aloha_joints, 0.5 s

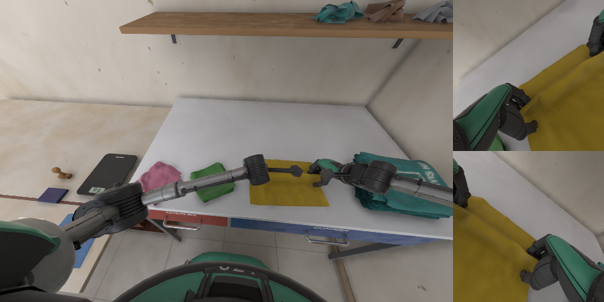R joints 82 81 -112 119 37 -34 63, 429 -289 841, -1 8 -100, 100 9 -1, 23, tips 15 28 124, 21 65 125, 4 66 125, -12 66 122, -27 68 109. L joints 42 14 -71 103 9 -85 74, 419 -79 842, -3 -10 -99, -100 1 3, 29, tips 15 -25 124, 21 -69 125, 4 -69 125, -12 -70 121, -28 -72 110. Torso joints 301. Base. Head 6 46. Camera 110 8 1352, 64 7 -76, 10 -99 -1
[0.732, 0.249, -1.237, 1.791, 0.155, -1.490, 1.291, 0.31, 0.015, -0.025, 0.124, 0.021, -0.069, 0.125, 0.004, -0.069, 0.125, -0.012, -0.070, 0.121, -0.028, -0.072, 0.110, 1.435, 1.405, -1.947, 2.069, 0.650, -0.601, 1.098, 0.24, 0.015, 0.028, 0.124, 0.021, 0.065, 0.125, 0.004, 0.066, 0.125, -0.012, 0.066, 0.122, -0.027, 0.068, 0.109, 0.301, 0.000, 0.000, 0.000, 0.101, 0.799]

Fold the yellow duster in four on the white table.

[0.727, 0.251, -1.228, 1.803, 0.175, -1.505, 1.286, 0.46, 0.015, -0.016, 0.124, 0.021, -0.077, 0.125, 0.004, -0.077, 0.125, -0.012, -0.078, 0.121, -0.028, -0.079, 0.110, 1.447, 1.405, -1.947, 2.070, 0.701, -0.620, 1.060, 0.33, 0.015, 0.023, 0.124, 0.021, 0.070, 0.125, 0.004, 0.070, 0.125, -0.012, 0.071, 0.122, -0.027, 0.073, 0.109, 0.301, 0.000, 0.000, 0.000, 0.101, 0.799]
